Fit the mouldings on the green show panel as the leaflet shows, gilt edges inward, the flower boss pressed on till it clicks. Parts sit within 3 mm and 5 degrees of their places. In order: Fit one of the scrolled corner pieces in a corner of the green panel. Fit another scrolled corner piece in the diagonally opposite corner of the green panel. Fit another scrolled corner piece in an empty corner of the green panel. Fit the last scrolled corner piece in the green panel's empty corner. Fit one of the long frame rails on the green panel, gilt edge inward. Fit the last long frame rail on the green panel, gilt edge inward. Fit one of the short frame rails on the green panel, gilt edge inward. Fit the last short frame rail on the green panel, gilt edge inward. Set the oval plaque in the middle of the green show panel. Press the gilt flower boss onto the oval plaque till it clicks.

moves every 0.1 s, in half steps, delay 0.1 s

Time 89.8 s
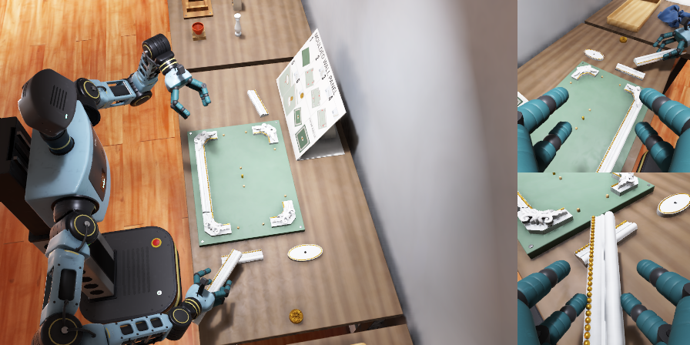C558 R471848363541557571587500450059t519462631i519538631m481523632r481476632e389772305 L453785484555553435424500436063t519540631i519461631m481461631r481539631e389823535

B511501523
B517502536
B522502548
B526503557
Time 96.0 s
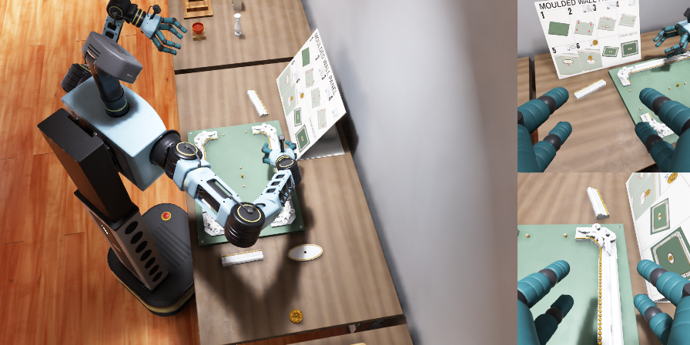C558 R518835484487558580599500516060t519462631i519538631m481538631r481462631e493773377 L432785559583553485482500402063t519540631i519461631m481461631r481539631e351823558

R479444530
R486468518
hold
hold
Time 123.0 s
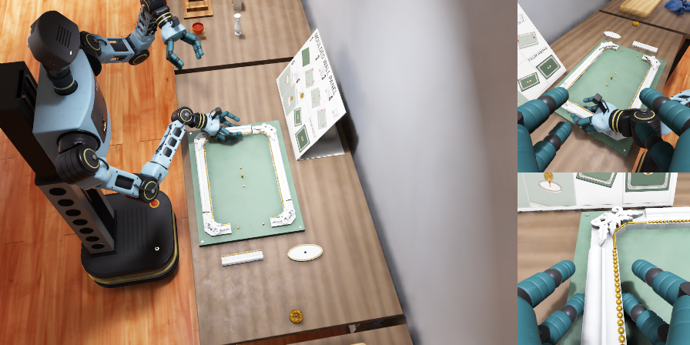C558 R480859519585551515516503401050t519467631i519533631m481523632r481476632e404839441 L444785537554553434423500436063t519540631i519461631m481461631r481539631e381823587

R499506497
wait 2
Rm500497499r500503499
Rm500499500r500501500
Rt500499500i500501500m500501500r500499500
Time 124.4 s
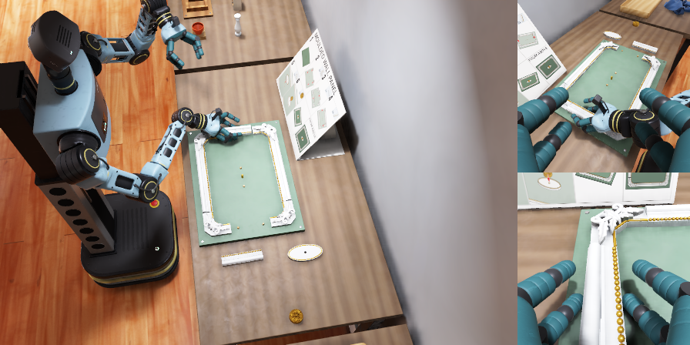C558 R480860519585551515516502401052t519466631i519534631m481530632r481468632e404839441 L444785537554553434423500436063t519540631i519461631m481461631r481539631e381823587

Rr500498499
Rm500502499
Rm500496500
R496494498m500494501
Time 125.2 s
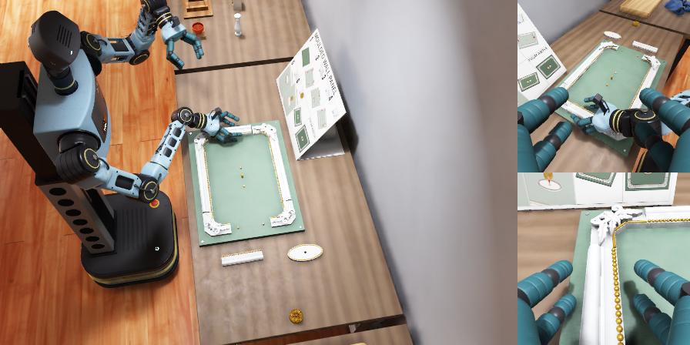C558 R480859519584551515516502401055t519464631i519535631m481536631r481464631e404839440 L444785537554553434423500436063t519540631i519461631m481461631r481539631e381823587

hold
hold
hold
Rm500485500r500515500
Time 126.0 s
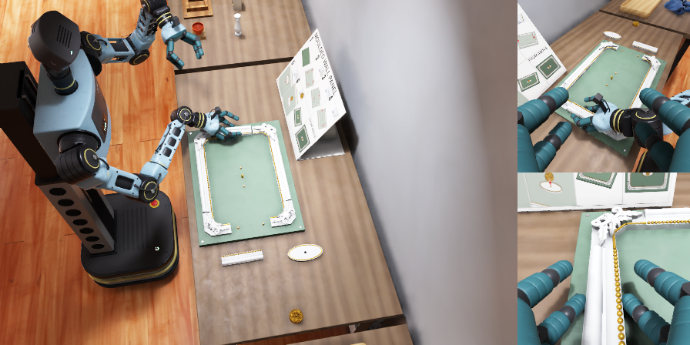C558 R480858519584551515516502401055t519464631i519535631m481524632r481476632e404839441 L444785537554553434423500436063t519540631i519461631m481461631r481539631e381823587

Rm500487497r500512497
Rm500483495r500516495
Rm500481494r500519494
Rm500481494r500519494
Rr500519494
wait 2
R499492497501498498500
R499488497502498496500
R503486499503498495500
R504490497503498495500
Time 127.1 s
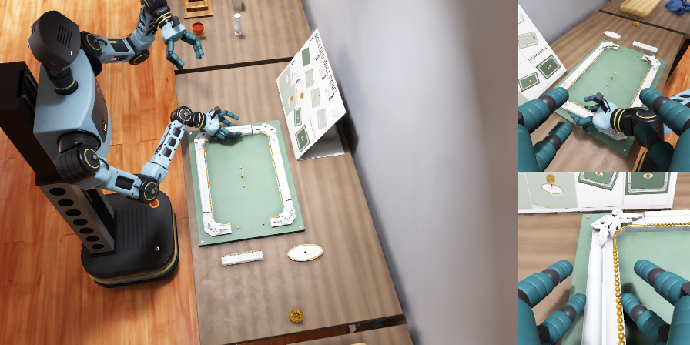C558 R480857519585550516517503401055t519464631i519535631m481523632r481476632e404839440 L444785537554553434423500436063t519540631i519461631m481461631r481539631e381823587

hold
R501496498
Re508496498
hold
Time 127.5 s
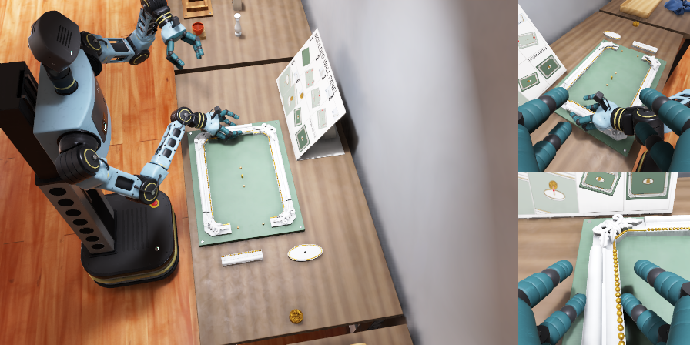C558 R481856519586549517517503402055t519464631i519535631m481523632r481476632e404839439 L444785537554553434423500436063t519540631i519461631m481461631r481539631e381823587

hold
hold
R501500498
R501504498
R501508498
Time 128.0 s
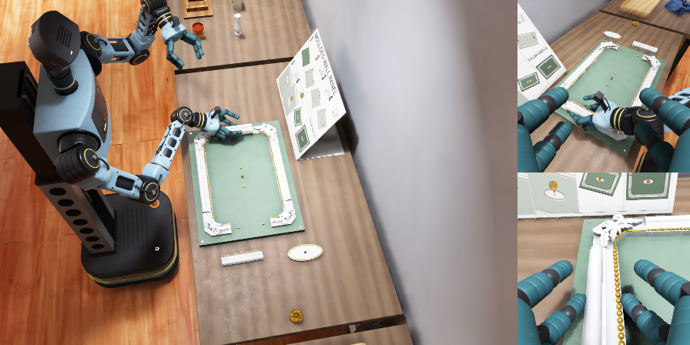C558 R481856519586549517517503402055t519464631i519535631m481523632r481476632e405839439 L444785537554553434423500436063t519540631i519461631m481461631r481539631e381823587

R498510499
R498512499
R498514499
R499512497
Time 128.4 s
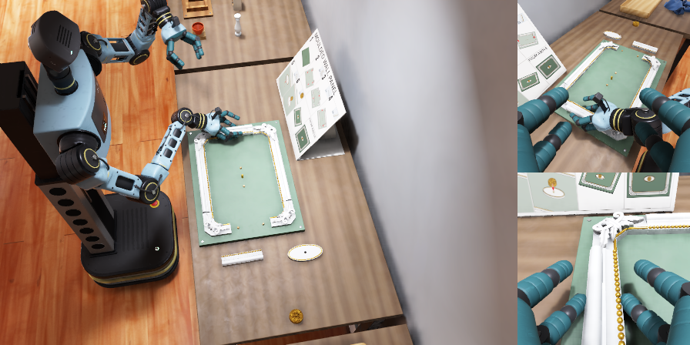C558 R481858519586549517517503402055t519464631i519535631m481523632r481476632e405839439 L444785537554553434423500436063t519540631i519461631m481461631r481539631e381823587

R499510497
R499508497
hold
hold
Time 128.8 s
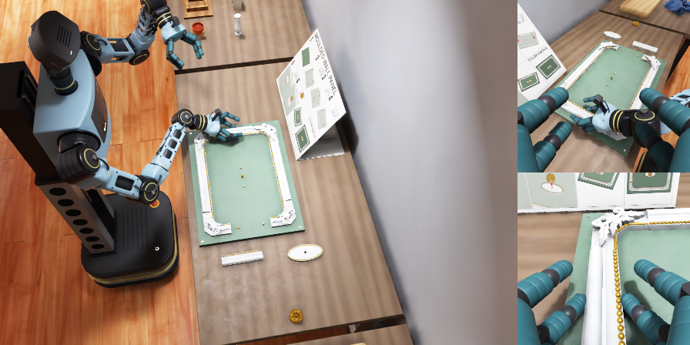C558 R481860519586549517517503402055t519464631i519535631m481523632r481477632e404839439 L444785537554553434423500436063t519540631i519461631m481461631r481539631e381823587

hold
Rm500498499r500502499
Rm500501500r500501500
Rt500498500i500502500m500502500r500498500
Rt500495500i500505500m500504500r500497500
R499492497t500498500i500502500m500504500r500497500
R499484497t500502500i500499500
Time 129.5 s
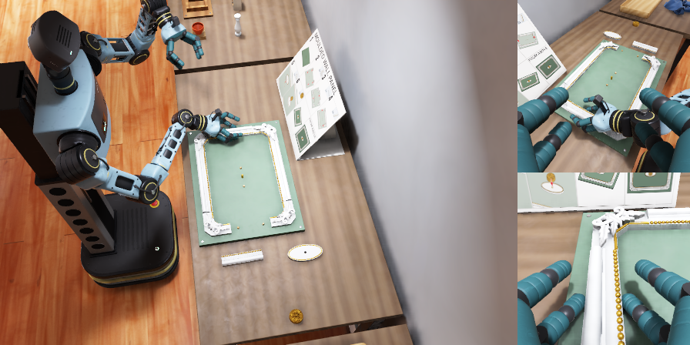C558 R481860519586549517517503402060t519461631i519538631m481525632r481473632e404839439 L444785537554553434423500436063t519540631i519461631m481461631r481539631e381823587

R498468499m500505500r500496500
R497456496m500510499r500491499
R498446490m500508499r500492499
R500440479e513496489
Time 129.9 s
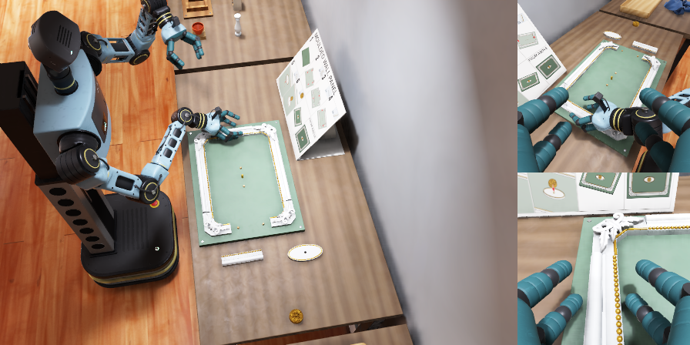C558 R481855519586549517517503402056t519464631i519536631m481533632r481468632e405839439 L444785537554553434423500436063t519540631i519461631m481461631r481539631e381823587

R503436456e513498471
R505436432e512502452
R505440405e507504431
R507442386499502502500e503504418
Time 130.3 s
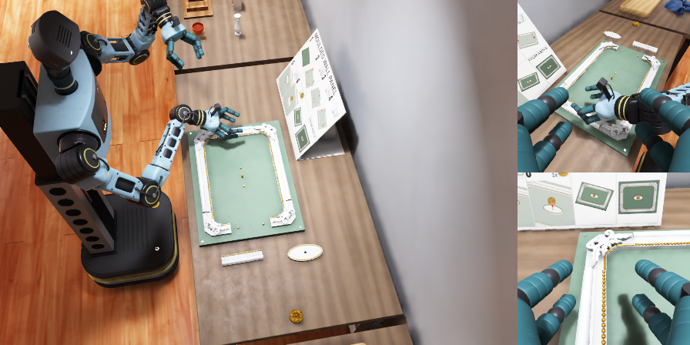C558 R481845512585549517518504402056t519464631i519536631m481536631r481464631e406839432 L444785537554553434423500436063t519540631i519461631m481461631r481539631e381823587

R509446373m500499500r500501500e502500408
R509450369499500502500
R510454367499500502500
R510458367e490488400
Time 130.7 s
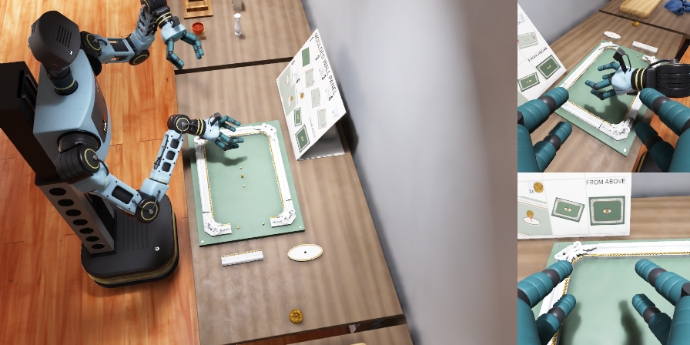C558 R483837492585550517518504402056t519464631i519536631m481536631r481464631e406839417 L444785537554553434423500436063t519540631i519461631m481461631r481539631e381823587

R510464367496502503500e487482398
R508472366e481474397
R508480366e471470394
R508488366497500501500e463464392
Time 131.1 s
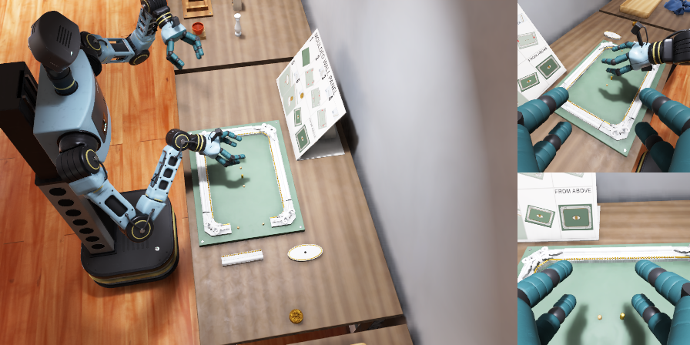C558 R485831470584551517518503402056t519464631i519536631m481535631r481464631e403835399 L444785537554553434423500436063t519540631i519461631m481461631r481539631e381823587

R510496367499500502500e455458394
R510502367498500504500e447448395
R509510369e442442401
R507516368e436434407
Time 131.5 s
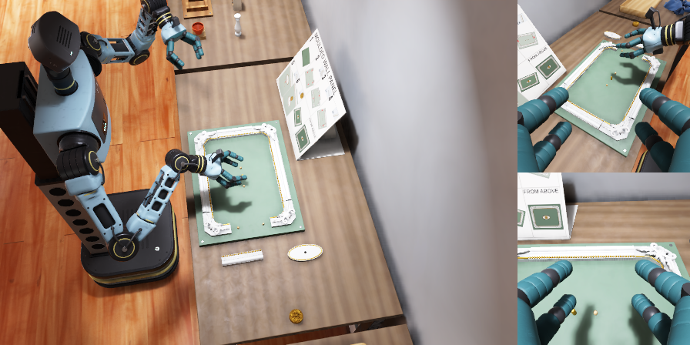C558 R487831448583553517518503402056t519464631i519536631m481535631r481465631e394828381 L444785537554553434423500436063t519540631i519461631m481461631r481539631e381823587

R508524370497500501500e433432417
R508532370e434430428
R508538370497500501500
R509544369496502503500
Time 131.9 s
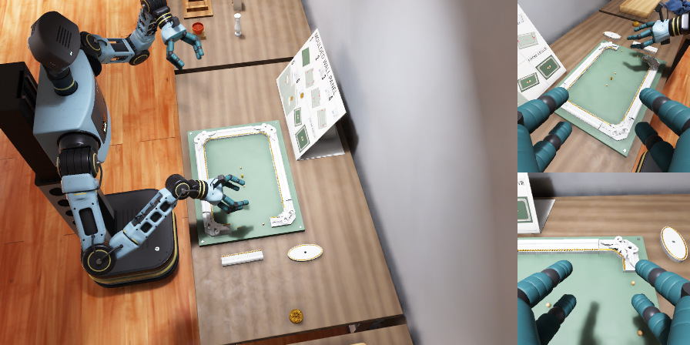C558 R488835427583553517518502402056t519464631i519536631m481535631r481465631e383816368 L444785537554553434423500436063t519540631i519461631m481461631r481539631e381823587

R508548370
R508552370
R505550380497502501500e470458479
R505546394e483460482
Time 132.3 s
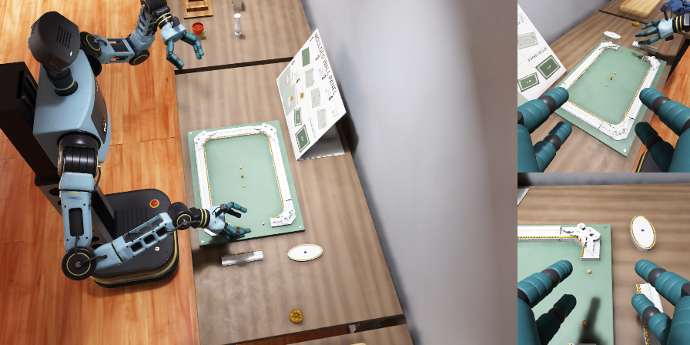C558 R490844405582555516518501402056t519464631i519536631m481535631r481465631e375809364 L444785537554553434423500436063t519540631i519461631m481461631r481539631e381823587

R504534420497500501500e494466486
R501524446
R500512470
hold
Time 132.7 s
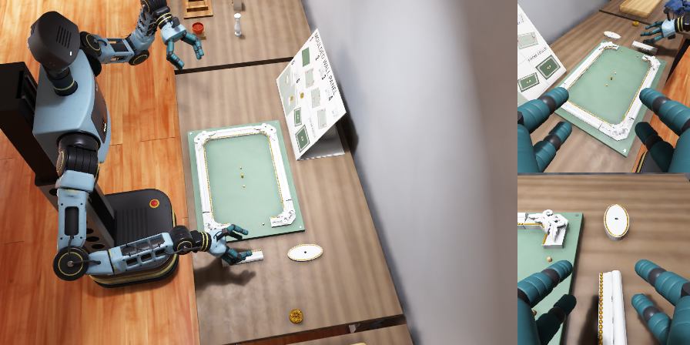C558 R491850392582555516519501402056t519464631i519536631m481535631r481465631e374804362 L444785537554553435423500436063t519540631i519461631m481461631r481539631e381823587

hold
hold
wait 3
R498500504
hold
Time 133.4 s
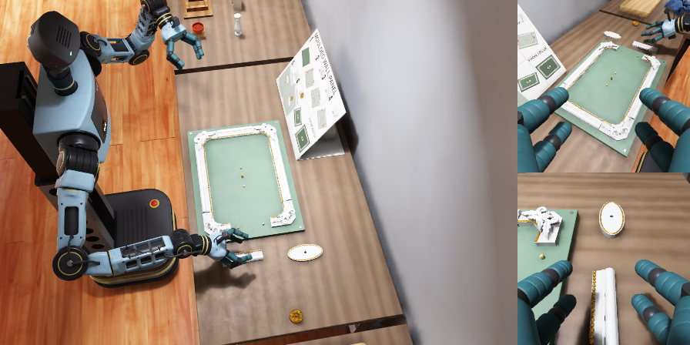C558 R491850391582555515518500402056t519464631i519536631m481535631r481465631e374804362 L444785537554553435423500436063t519540631i519461631m481461631r481539631e381823587

hold
R496498503
hold
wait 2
R497508501
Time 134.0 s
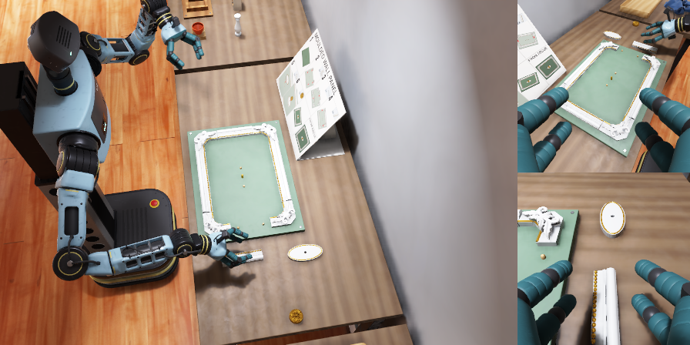C558 R491850392582555515518500402056t519464631i519536631m481535631r481465631e374805362 L444785537554553435423500436063t519540631i519461631m481461631r481539631e381823587

R497518501
R496530498499502502500
R496538498
R496542498
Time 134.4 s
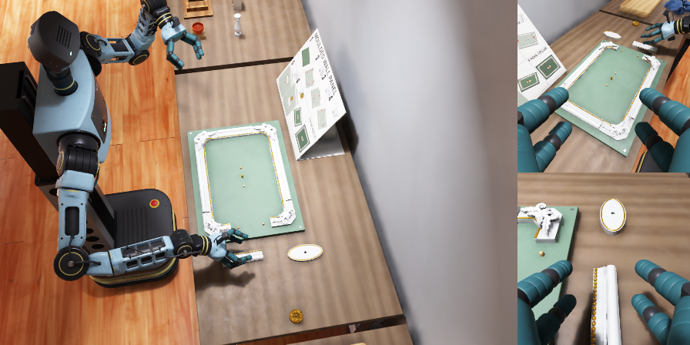C558 R491854392582556515518500402056t519464631i519536631m481535631r481465631e374807363 L444785537554553435423500436063t519540631i519461631m481461631r481539631e381823587

R497544501
R497542501
R497538501
R498528499
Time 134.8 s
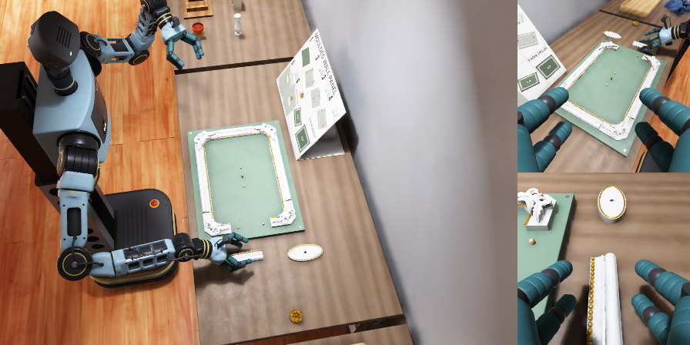C558 R491861392582556514517500402056t519464631i519536631m481535631r481465631e374811364 L444785537554553435423500436063t519540631i519461631m481461631r481539631e381823587

R497520501
hold
hold
hold
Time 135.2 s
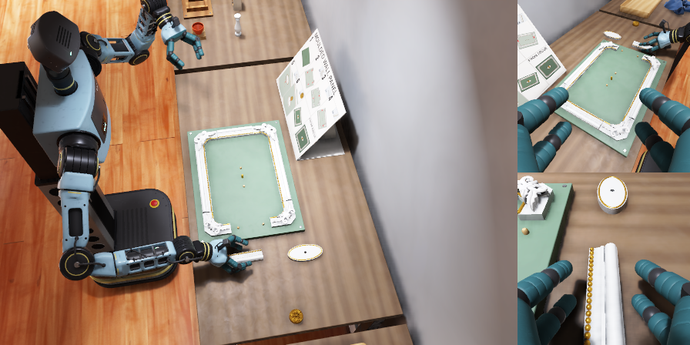C558 R491864392582556515517500402056t519464631i519536631m481535631r481465631e374812365 L444785537554553435423500436063t519540631i519461631m481461631r481539631e381823587

hold
Rm500486500r500515500
hold
Rm500487500r500513500
hold
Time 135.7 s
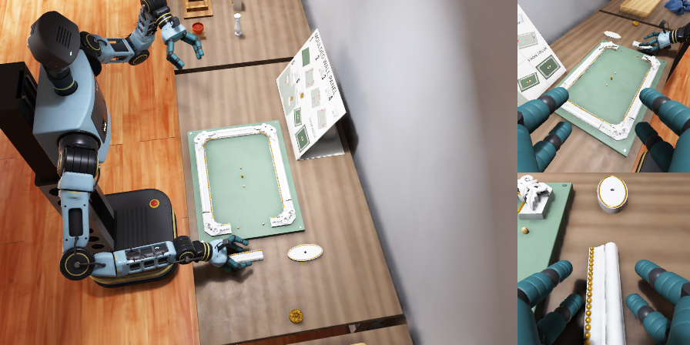C558 R491864392582556515517500402056t519464631i519536631m481525631r481475632e374812365 L444785537554553435423500436063t519540631i519461631m481461631r481539631e381823587

Rm500490499r500509499
Rm500486498r500513497
Rm500483496r500516495
Rm500481494r500518494
Rm500481494r500519494
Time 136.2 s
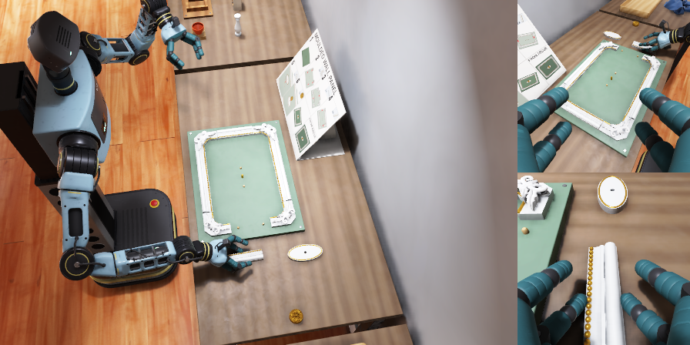C558 R491864392582556515517500402056t519464631i519536631m481523632r481476632e374812365 L444785537554553435423500436063t519540631i519461631m481461631r481539631e381823587

Rr500519494
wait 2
R498488499
R498476499e503482490
R500458500e501470485
R498444504
R501434514
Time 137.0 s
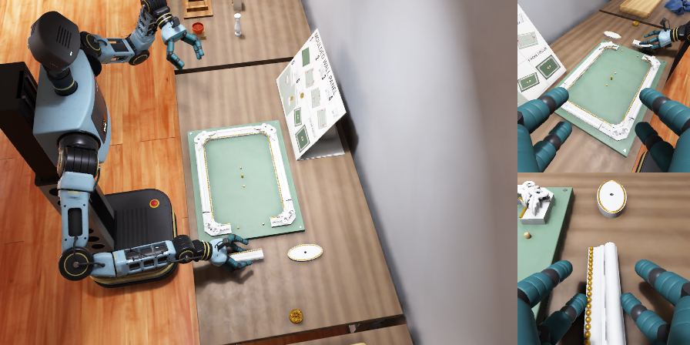C558 R491860391582556514517500402056t519464631i519536631m481523632r481476632e374808363 L444785537554553435423500436063t519540631i519461631m481461631r481539631e381823587

R505432530
R513440561
R521456593
R527478614500502500500e555560536
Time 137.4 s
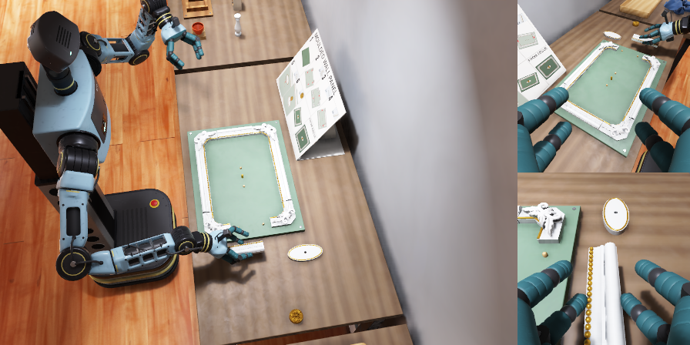C558 R492850397581556514517500402056t519464631i519536631m481523632r481476632e377809364 L444785537554553435423500436063t519540631i519461631m481461631r481539631e381823587

R529498624e561574551
R525512606e551570552
R517518579501500498500e535556546
R507522547e517536532
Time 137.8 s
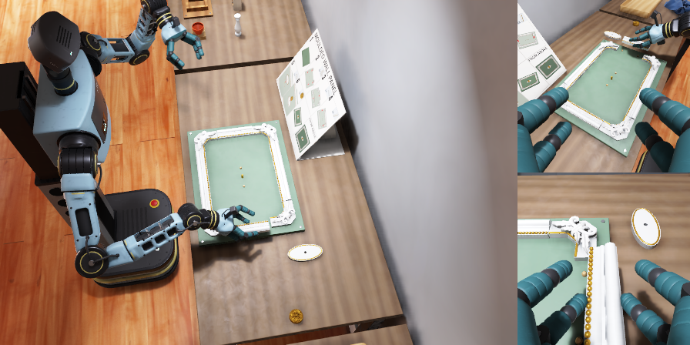C558 R497850416581557513516500401056t519464631i519536631m481523632r481476632e386820372 L444785537554553435423500436063t519540631i519461631m481461631r481539631e381823587

R501524523
R498520508
R497516501
R498510499
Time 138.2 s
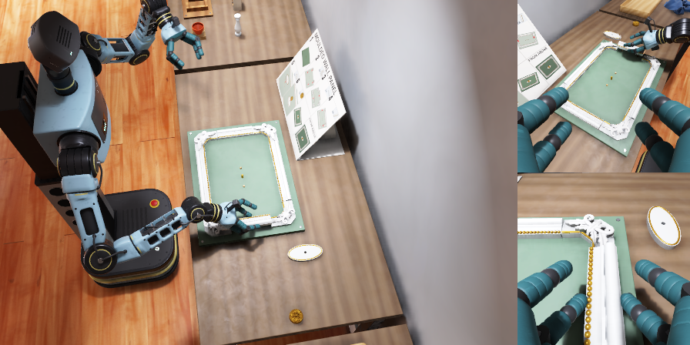C558 R498854420582556513516500401056t519464631i519536631m481523632r481476632e386823374 L444785537554553435423500436063t519540631i519461631m481461631r481539631e381823587

hold
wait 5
R498498499
hold
hold
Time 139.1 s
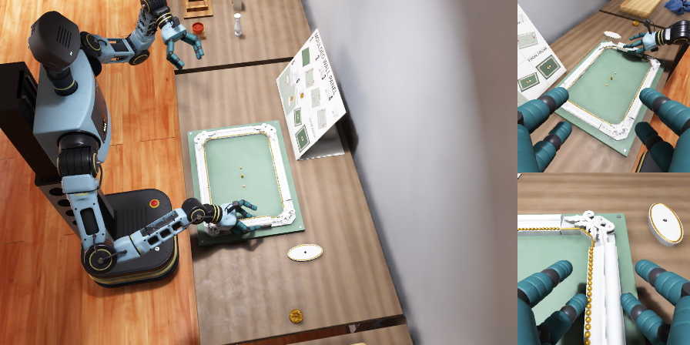C558 R498855420582556514516500401056t519464631i519536631m481523632r481476632e386824375 L444785537554553435423500436063t519540631i519461631m481461631r481539631e381823587

R496504498
R496510498500502500500
R496516498
R498516499
R497516501
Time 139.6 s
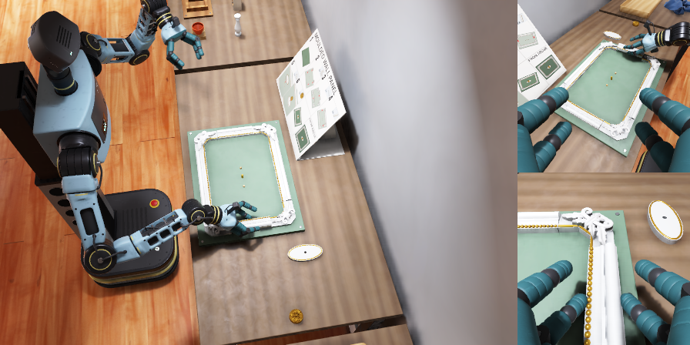C558 R498857419582556513515500401056t519464631i519536631m481523632r481476632e385825375 L444785537554553435423500436063t519540631i519461631m481461631r481539631e381823587

R497514501
R497512501
R498510499
hold
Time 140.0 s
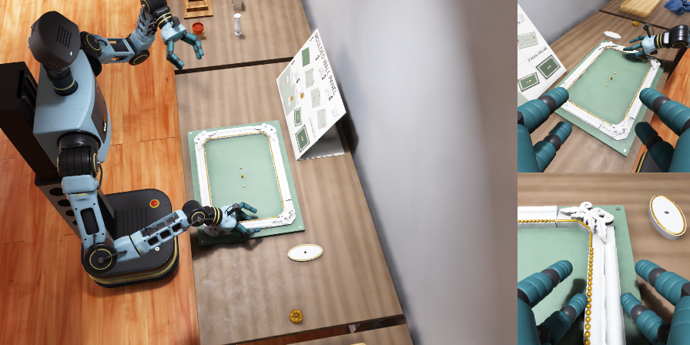C558 R498860419582556513515500401056t519464631i519536631m481523632r481476632e385826376 L444785537554553435423500436063t519540631i519461631m481461631r481539631e381823587

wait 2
Rm500497499r500503499
Rm500499500r500501500
Rt500499500i500501500m500501500r500499500
Rt500496500i500504500m500503500r500498500
Rt500494500i500506500m500505500r500496500
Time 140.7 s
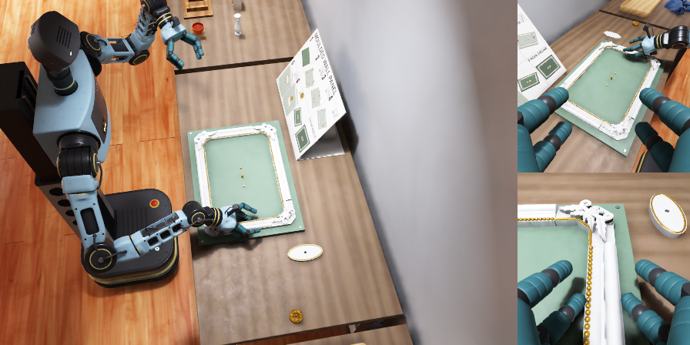C558 R498860419582556513515500401058t519463631i519537631m481525633r481474632e385826376 L444785537554553435423500436063t519540631i519461631m481461631r481539631e381823587

Rt500489500i500511500m500522498r500478498
Rt500494500i500506500m500519499r500481499
Rt500499500i500502500m500513499r500487499
Rr500496499
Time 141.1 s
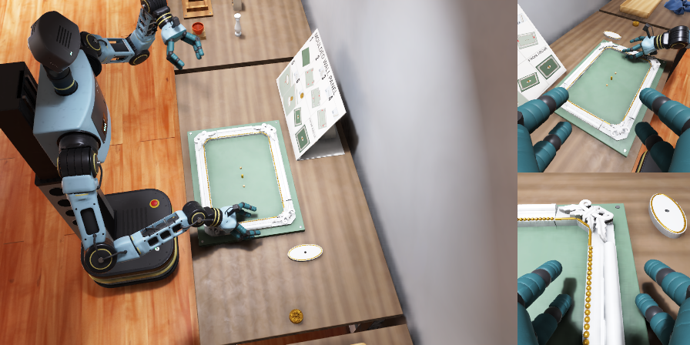C558 R498860419582556513515500401073t519455631i519545631m481543632r481456632e385826376 L444785537554553435423500436063t519540631i519461631m481461631r481539631e381823587

hold
Rr500501500
R497492501
R497482501
R497468501
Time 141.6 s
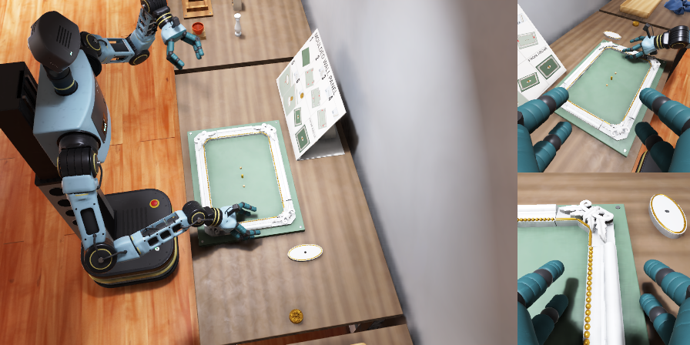C558 R497859419582556513515500401071t519457631i519544631m481544632r481457631e385826376 L444785537554553435423500436063t519540631i519461631m481461631r481539631e381823587

R498458499
R499452502e512482486
R500452504e516482488
R502462513
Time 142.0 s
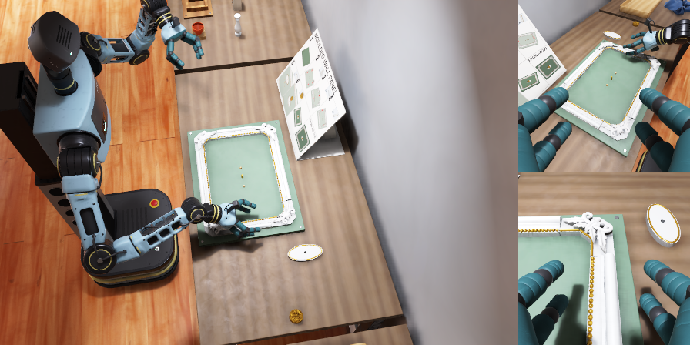C558 R498852420582556513515500401071t519457631i519544631m481544632r481457631e386823374 L444785537554553435423500436063t519540631i519461631m481461631r481539631e381823587

R505476516499500502500
R505492521
R505502521
R504506518499498502500
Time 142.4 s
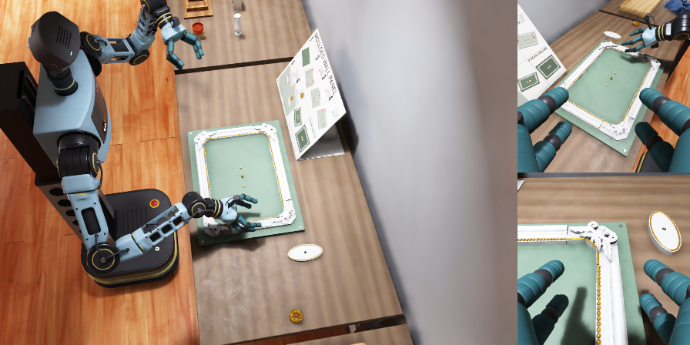C558 R499850422581557512515500401071t519457631i519544631m481544632r481457631e389824375 L444785537554553435423500436063t519540631i519461631m481461631r481539631e381823587

R501506514
hold
hold
hold
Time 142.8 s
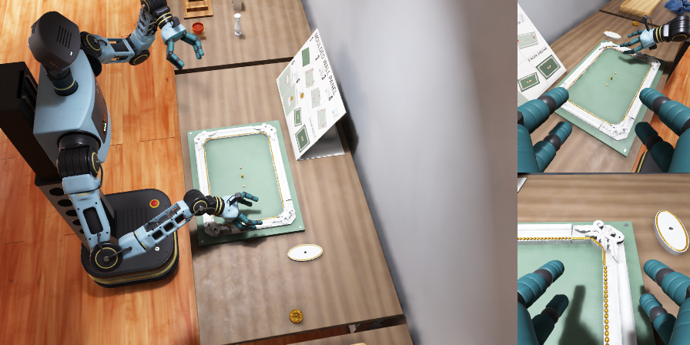C558 R499851424581557513516500401071t519457631i519544631m481544632r481457631e390825377 L444785537554553435423500436063t519540631i519461631m481461631r481539631e381823587

hold
B503498500
B510491500
B520482500
B530474500
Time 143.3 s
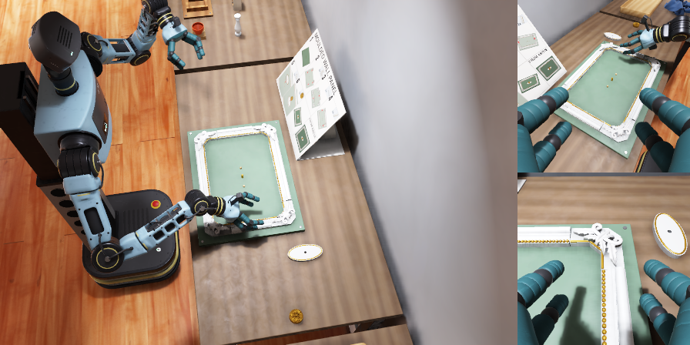C558 R503850422581557513516499401071t519457631i519544631m481544632r481457631e395825374 L447785535554552434423500436063t519540631i519461631m481461631r481539631e386823584

B539467500
B544462500
B546460500
B545461500
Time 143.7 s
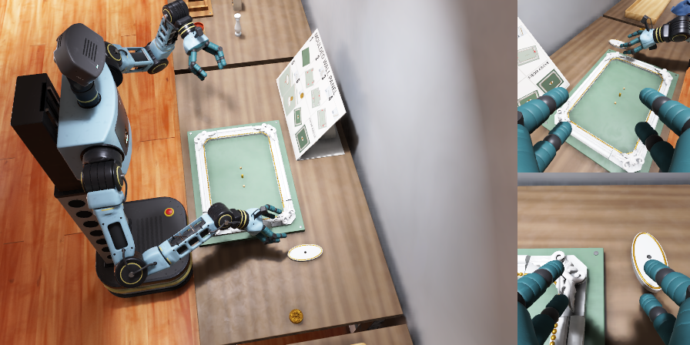C558 R525851409581558513516500401071t519457631i519544631m481544632r481457631e415825361 L470785522554553434423500436063t519540631i519461631m481461631r481539631e406823572

B543464500
B537469500
R496496503 B529476500
B518484500
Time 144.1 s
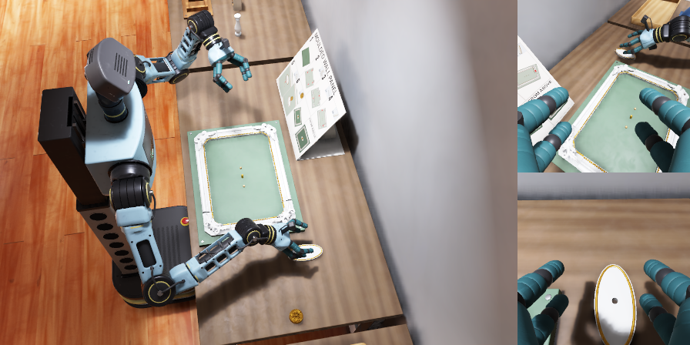C558 R543851398581558513516500401071t519457631i519544631m481544632r481457631e433824350 L488785510554553435423500436063t519540631i519461631m481461631r481539631e424823561

B508493500
hold
hold
hold
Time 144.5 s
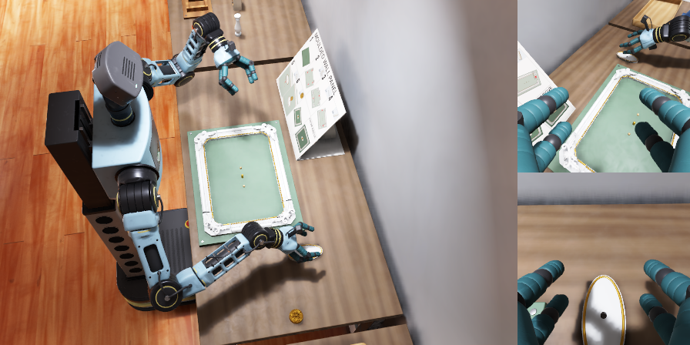C558 R544850397581557513516500401071t519457631i519544631m481544632r481457631e436824349 L489785510554553435423500436063t519540631i519461631m481461631r481539631e427823560

hold
hold
hold
hold
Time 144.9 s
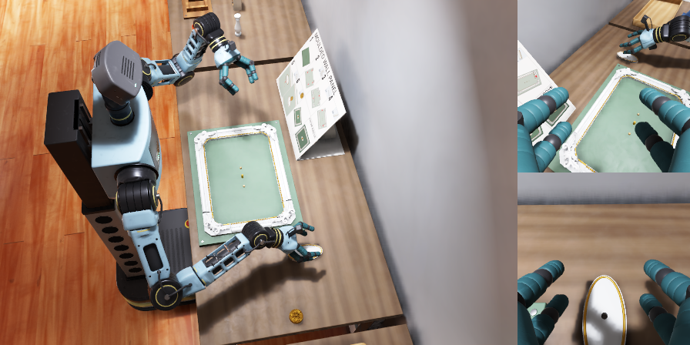C558 R545851397581558513516500401071t519457631i519544631m481544632r481457631e436825349 L490785509554553435423500436063t519540631i519461631m481461631r481539631e427823560

hold
hold
hold
R498508499
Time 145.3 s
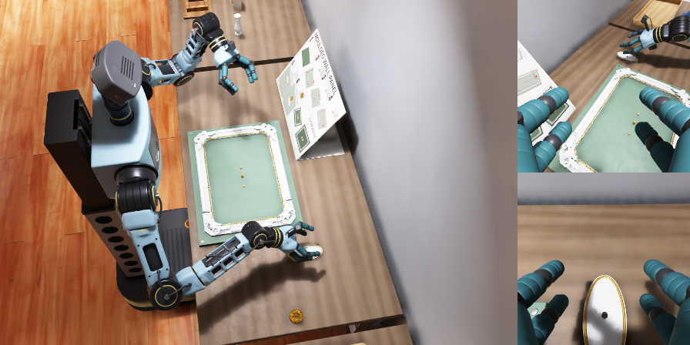C558 R545851397581557513516500401071t519457631i519544631m481544632r481457631e436825349 L490785510554553435423500436063t519540631i519461631m481461631r481539631e427823560

R496518498
R495530497
R495538497
R496542500
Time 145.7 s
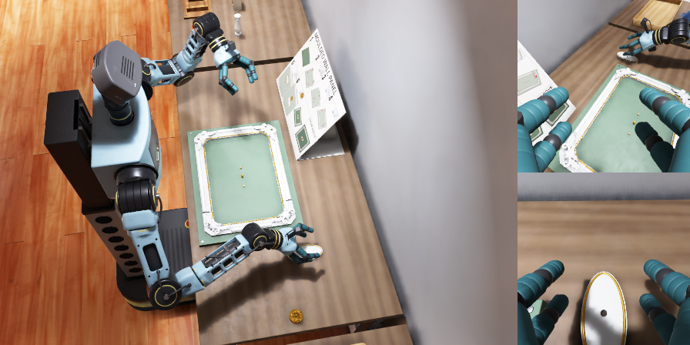C558 R545855396581557513516500401071t519457631i519544631m481544632r481457631e435826350 L490785510554553435423500436063t519540631i519461631m481461631r481539631e427823560

R496544500
R496542500
R496538498
R497528501
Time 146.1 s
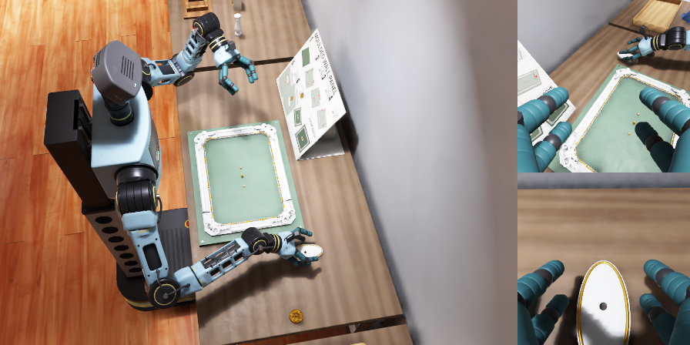C558 R544862396581557513516500401071t519457631i519544631m481544632r481457631e433828352 L490785510554553435423500436063t519540631i519461631m481461631r481539631e427823560

R498520499
hold
hold
hold
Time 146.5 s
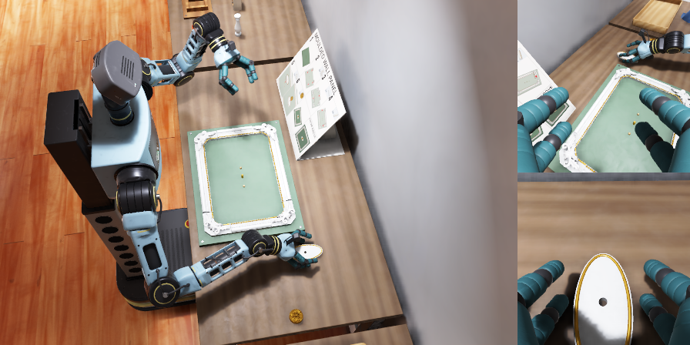C558 R545865396581557513516500401071t519457631i519544631m481544632r481457631e433829353 L490785510554553435423500436063t519540631i519461631m481461631r481539631e427823560

hold
Rm500492500r500508500
Rm500488500r500512500
hold
hold
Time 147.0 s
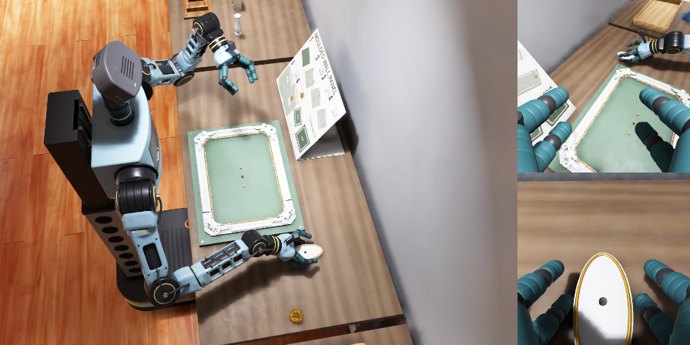C558 R544865396581557513516500401071t519457631i519544631m481536632r481464632e433829353 L490785510554553435423500436063t519540631i519461631m481461631r481539631e427823560

Rm500492499r500507499
Rm500488498r500511498
Rm500486497r500514497
Rm500484497r500516497
Rm500483497r500519497
Rm500480497
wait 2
R497488501
R497476501e507490490
